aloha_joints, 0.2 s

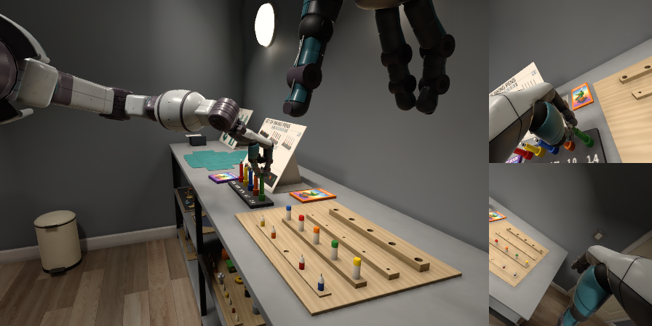R joints 42 108 -4 130 88 -61 43, 546 -408 406, 0 0 -100, 100 0 0, 119, tips 21 -14 152, 30 130 154, 6 130 155. L joints 91 60 -77 110 37 -68 68, 772 315 126, 10 4 -99, -98 -19 -10, 0, tips 14 -45 153, 31 -67 155, 9 -56 87. Torso joints 462. Base. Camera 323 -657 415, 36 90 -23, 93 -37 -2
[1.596, 1.052, -1.339, 1.913, 0.642, -1.194, 1.188, 0.00, 0.014, -0.045, 0.153, 0.031, -0.067, 0.155, 0.009, -0.056, 0.087, 0.739, 1.892, -0.062, 2.272, 1.540, -1.058, 0.757, 1.00, 0.021, -0.014, 0.152, 0.030, 0.130, 0.154, 0.006, 0.130, 0.155, 0.462, 0.000, 0.000, 0.000]

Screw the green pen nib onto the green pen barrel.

[1.595, 1.052, -1.339, 1.912, 0.642, -1.194, 1.187, 0.00, 0.014, -0.053, 0.152, 0.033, -0.059, 0.154, 0.009, -0.056, 0.087, 0.736, 1.892, -0.060, 2.272, 1.540, -1.058, 0.758, 1.00, 0.021, -0.014, 0.152, 0.030, 0.130, 0.154, 0.006, 0.130, 0.155, 0.462, 0.000, 0.000, 0.000]
